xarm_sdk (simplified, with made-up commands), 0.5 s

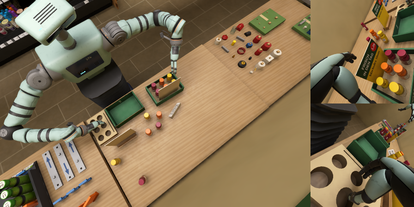R 370 -177 56, 0 1 -100, 2 100 1, 46, tips 13 10 105, 18 68 105, 3 68 105. L 379 419 243, 0 0 -100, -81 58 0, 81, tips 13 31 89, 18 -110 90, 3 -111 91. Base. Camera 743 86 956, -30 14 -95, 58 81 -6
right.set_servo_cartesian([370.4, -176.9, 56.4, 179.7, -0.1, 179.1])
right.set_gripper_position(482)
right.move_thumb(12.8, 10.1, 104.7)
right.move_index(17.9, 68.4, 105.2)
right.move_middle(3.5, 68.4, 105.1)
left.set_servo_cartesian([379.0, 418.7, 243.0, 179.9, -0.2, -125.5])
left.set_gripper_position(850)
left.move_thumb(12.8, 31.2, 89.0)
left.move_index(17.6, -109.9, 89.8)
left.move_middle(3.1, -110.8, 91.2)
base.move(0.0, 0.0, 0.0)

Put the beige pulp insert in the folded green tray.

right.set_servo_cartesian([369.9, -178.5, 21.3, 179.7, 0.0, 179.1])
right.set_gripper_position(296)
right.move_thumb(12.9, 18.6, 104.7)
right.move_index(17.9, 58.5, 105.2)
right.move_middle(3.5, 58.4, 105.1)
left.set_servo_cartesian([379.1, 418.5, 243.0, 179.9, -0.2, -125.5])
left.move_thumb(13.1, 30.7, 89.2)
left.move_index(18.2, -110.0, 89.8)
left.move_middle(3.0, -111.0, 91.1)
base.move(0.0, -0.2, 0.0)
